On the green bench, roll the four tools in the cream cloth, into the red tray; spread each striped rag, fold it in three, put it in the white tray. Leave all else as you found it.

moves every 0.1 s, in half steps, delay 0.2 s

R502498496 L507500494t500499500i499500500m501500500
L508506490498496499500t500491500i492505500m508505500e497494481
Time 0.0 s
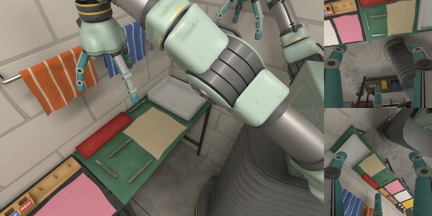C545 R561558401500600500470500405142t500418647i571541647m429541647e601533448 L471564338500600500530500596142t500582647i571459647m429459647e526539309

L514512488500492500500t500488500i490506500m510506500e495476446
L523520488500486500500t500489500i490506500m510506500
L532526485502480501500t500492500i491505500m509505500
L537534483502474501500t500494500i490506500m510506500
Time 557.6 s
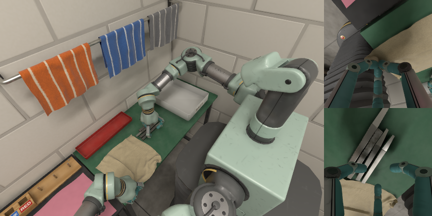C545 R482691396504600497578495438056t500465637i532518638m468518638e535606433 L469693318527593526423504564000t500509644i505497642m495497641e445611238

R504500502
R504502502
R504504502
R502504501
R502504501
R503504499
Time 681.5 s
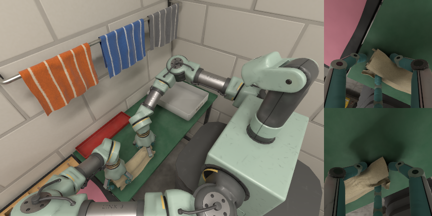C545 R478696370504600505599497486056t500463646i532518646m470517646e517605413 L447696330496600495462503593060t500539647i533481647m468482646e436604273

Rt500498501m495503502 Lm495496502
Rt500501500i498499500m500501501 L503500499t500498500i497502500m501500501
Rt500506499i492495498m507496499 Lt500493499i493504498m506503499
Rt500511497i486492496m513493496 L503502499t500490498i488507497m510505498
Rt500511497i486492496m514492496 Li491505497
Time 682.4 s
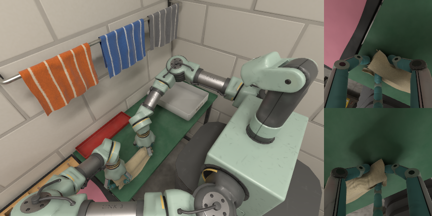C545 R478697370504600506599497486033t500472644i520511644m480512644e517605413 L447696330495600495462503593043t500532645i525486645m475486645e436604273

R504502502t500500501i502501501m499501501
Ri502501501m498501501
Ri502502501
Rt500499501m498501501 Li501500500
Ri502501501 Lm498499501
Rt500497501i503502501m496502502 Lt500502501i503499501m496498502
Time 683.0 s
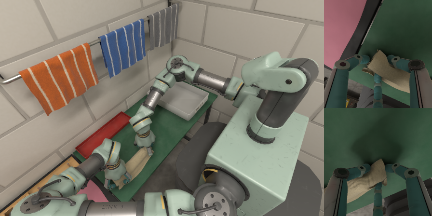C545 R478697370503600506599497486037t500472646i523514646m479513645e517605413 L447696330495600495462502593044t500531646i526485646m475486645e436604273

Rt500494501i506503501m492504502 Lt500505501i505497501m494497502
Rt500492501i506504501m491505502 Lt500506501i506497501m493496502
R502502501t500492501i505503500m490506502 L503502499t500506500m492495501
Rt500493501m490505502 Lt500506500m492495501
Rm491505502 Li501499500m492495502
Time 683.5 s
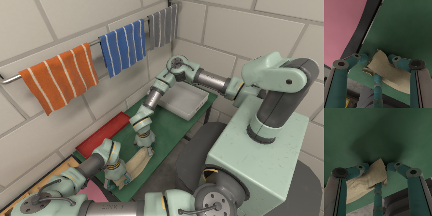C545 R478696370504600506599497486048t500467646i529517647m475515645e517604413 L447696330495600495462503593052t500535646i531482647m473484646e436604272

R503502499t500496501m491504502 L503500499t500504501m492496502
Rt500500501i498498500m499500501 Lt500500501i497501499m499500501
Rt500506499i493495498m506496499 Lt500493499i490505497m507505499
R503500499t500511497i486492496m513492496 L503502499t500486496i483510494m516510495
Rt500513496i485492495m515491495 Lt500483495i481511493m519511493
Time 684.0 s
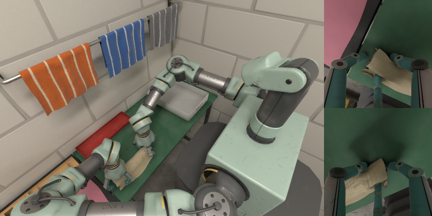C545 R478696370504600505599497486051t500465647i528516646m472517646e517604413 L447696330495600495462503593054t500537647i529483646m470482646e436604272

R504500502t500509498i490495497m511494497 Lt500488497i487508496m514508495
Rt500504500i497498500m504498500 L504498502t500495500i496502500m504503500
R504500500t500500501i502501502m499500502 L504498502t500500502i502499503m498499503
R503502499t500499501 L504500502i504498504m496498504
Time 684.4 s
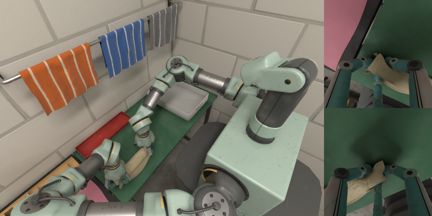C545 R478697370504600506599497486023t500477644i515509642m485509642e517605413 L447697329495600495462503593018t500522642i513493640m487492640e436604273

Rt500499501i503502502m497501502 L502502501t500502502i504498503
R502504501t500498502i503501502 L503504499m497498502
Ri503501502m497501502 L503504499i502499501m497498502
Ri502501501 Lt500503502i502499501
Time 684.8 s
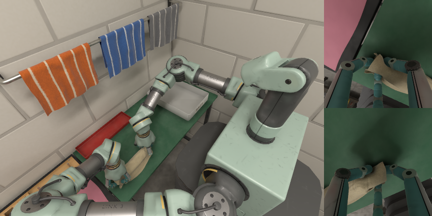C545 R478697370504600506599497486026t500477644i518511645m483510644e517605413 L447697330495600495462503593023t500522644i517491644m485491643e436604273

R504502500m497501502 L503502499i502499501m496498502
Rt500495502i503502501m495503502 Lt500506502i504497501m494496502
Rt500493502i505503501m492504502 Lt500509502i507496501m490494502
Rt500492502i506504501m491505502 Lt500510502i509495501m489494502
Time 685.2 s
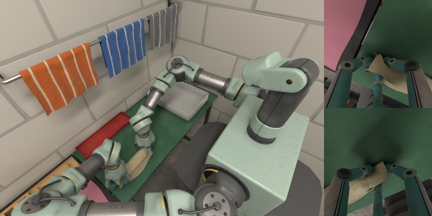C545 R478697370504600506599497486029t500477645i521512646m482510645e517605413 L447697330495600495462503593027t500522645i520489646m483490644e436604272

R502502501t500492502m490505502 Lt500510502m489494503
R502502501t500492502m491505502 L502502501t500509502m489495502
Rt500492502m491505502 Lt500509502m490495503
R502502501m492504502 Lt500508502m490495503
